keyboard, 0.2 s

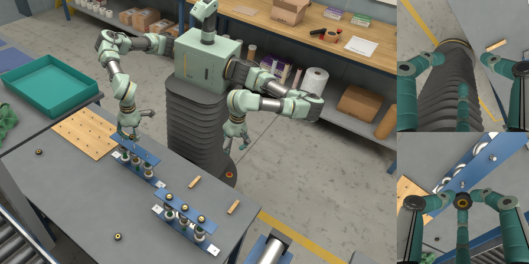R -232 912 881, 0 100 0, -34 0 -94, 25, tips 0 -21 146, 18 10 146, -17 10 146. L 180 898 831, 0 100 0, -59 0 -81, 60, tips 0 37 146, 33 -19 146, -33 -19 147. Base. Camera 1136, 3 70 71, 100 -5 0

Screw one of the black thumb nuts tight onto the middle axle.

R> f18 x15 middle 0 2 0
